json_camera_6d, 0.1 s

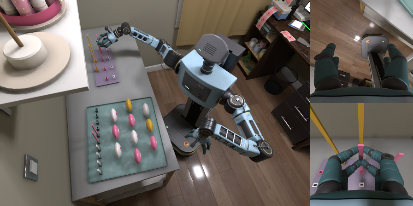R -399 -434 1373, -89 42 21, -28 -83 49, 6, tips 19 -12 130, 19 10 131, -19 5 130, -19 -6 130. L 239 221 1064, -3 51 86, -70 -62 35, 112, tips 19 66 131, 19 -66 131, -19 -66 131, -19 66 131. Base. Camera 1157, 3 -52 -86
{"right": {"position": [-0.399, -0.434, 1.373], "rotation": [-0.374, -0.372, -0.849, -0.277, -0.829, 0.485], "gripper": 0.006, "thumb": [0.019, -0.012, 0.130], "index": [0.019, 0.010, 0.131], "middle": [-0.019, 0.005, 0.130], "ring": [-0.019, -0.006, 0.130]}, "left": {"position": [0.239, 0.221, 1.064], "rotation": [-0.710, 0.592, -0.381, -0.704, -0.621, 0.346], "gripper": 0.112, "thumb": [0.019, 0.066, 0.131], "index": [0.019, -0.066, 0.131], "middle": [-0.019, -0.066, 0.131], "ring": [-0.019, 0.066, 0.131]}, "base": [0.000, 0.000, 0.000]}

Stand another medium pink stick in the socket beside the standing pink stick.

{"right": {"position": [-0.399, -0.434, 1.375], "rotation": [-0.373, -0.372, -0.850, -0.278, -0.829, 0.485], "gripper": 0.000, "thumb": [0.019, -0.001, 0.126], "index": [0.019, -0.007, 0.123], "middle": [-0.019, -0.009, 0.123], "ring": [-0.019, 0.009, 0.122]}, "left": {"position": [0.239, 0.221, 1.064], "rotation": [-0.710, 0.592, -0.382, -0.704, -0.621, 0.346], "gripper": 0.112, "thumb": [0.019, 0.066, 0.131], "index": [0.019, -0.066, 0.131], "middle": [-0.019, -0.066, 0.131], "ring": [-0.019, 0.066, 0.131]}, "base": [0.000, 0.000, 0.000]}
